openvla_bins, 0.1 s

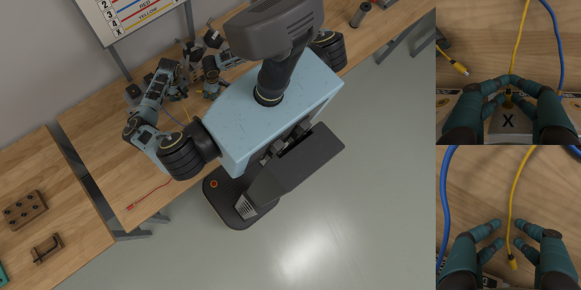R -21 -244 1267, 3 31 95, -36 89 -28, 20, tips 19 -19 131, 19 18 130, -19 16 130, -19 -15 130. L -183 -226 1212, 0 29 96, -78 59 -18, 0, tips 19 6 127, 19 -4 127, -19 -11 129, -19 11 129. Base. Camera 1147, -1 -30 -95

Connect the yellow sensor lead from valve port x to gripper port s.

128 127 125 128 128 128 63 128 128 128 128 127 128 128 128 128 128 127 128 128 128 128 128 128 128 0 128 128 128 128 128 128 128 128 128 128 128 128 128 128 128
